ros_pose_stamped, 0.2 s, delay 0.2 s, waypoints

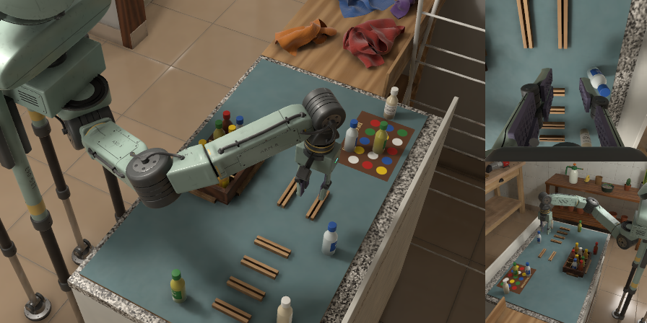R 786 95 164, -1 1 -100, 100 0 -1, 36. Base. Camera 1096 -781 1273, -33 58 -74, 87 49 0
pose: {position: {x: 0.7857, y: 0.0947, z: 0.1643}, orientation: {x: -0.708, y: -0.707, z: 0.002, w: 0.007}}
gripper: {position: 0.0359}
base: {forward: 0.0000, left: 0.0000, turn_left: 0.000}

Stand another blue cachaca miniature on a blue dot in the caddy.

pose: {position: {x: 0.8526, y: 0.0635, z: 0.1487}, orientation: {x: -0.708, y: -0.707, z: 0.000, w: 0.000}}
base: {forward: -0.0004, left: 0.0003, turn_left: 0.000}
